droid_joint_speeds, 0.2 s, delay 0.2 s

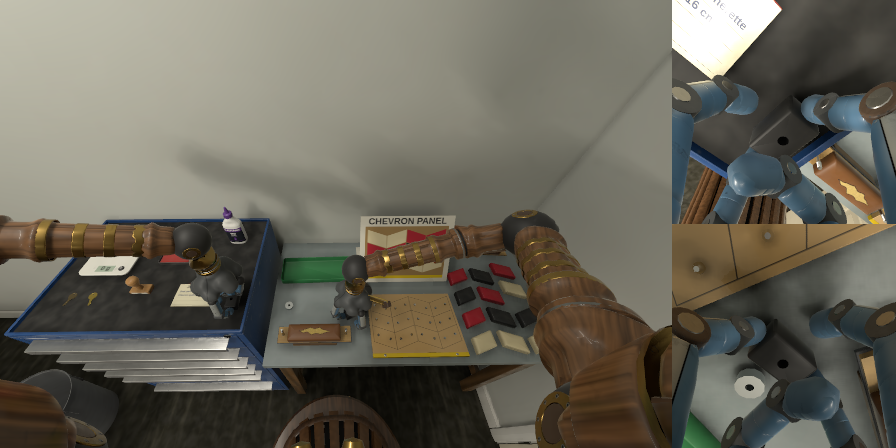R joints 36 74 -123 117 59 -70 -19, 474 -81 27, 0 0 -100, -35 94 0, 48, tips 0 -34 180, 42 0 179, 0 33 180, 26 0 114. L joints 65 98 -119 134 76 -63 -112, 466 299 187, -1 -1 -100, 100 -4 -1, 47, tips 0 33 178, 42 0 179, -1 -33 180, 26 0 114. Torso joints 441. Base. Camera 117 -3 885, 68 -4 -73, -6 -100 0

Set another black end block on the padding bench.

[0.00, 0.00, 0.00, 0.00, 0.00, 0.00, 0.00, 0.83, 0.000, 0.007, -0.002, 0.000, 0.000, 0.000, 0.000, 0.000, 0.000, 0.000, 0.000, 0.000, 0.00, 0.00, 0.00, 0.00, 0.00, 0.00, 0.00, 0.84, 0.000, 0.000, 0.000, 0.000, 0.000, 0.000, 0.000, 0.000, 0.000, 0.000, 0.000, 0.000, -0.001, 0.000, 0.000, 0.00]
